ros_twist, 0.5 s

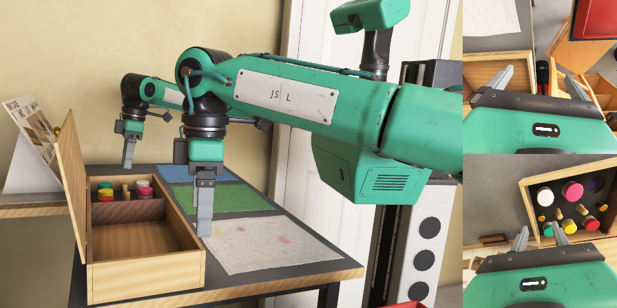R 703 -84 113, 14 3 -99, -23 97 0, 50. L 526 399 150, 0 0 -100, 0 100 0, 110. Base. Camera 566 925 351, -15 -97 -20, -99 14 6

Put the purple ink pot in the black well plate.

right_twist: {linear: {x: 0.107, y: -0.122, z: 0.000}, angular: {x: 0.05, y: -0.26, z: -0.01}}
right_gripper: {position: 0.054}
left_twist: {linear: {x: 0.000, y: 0.000, z: 0.000}, angular: {x: 0.00, y: 0.00, z: 0.00}}
left_gripper: {position: 0.110}
cmd_vel: {linear: {x: 0.000, y: 0.000}, angular: {z: 0.000}}
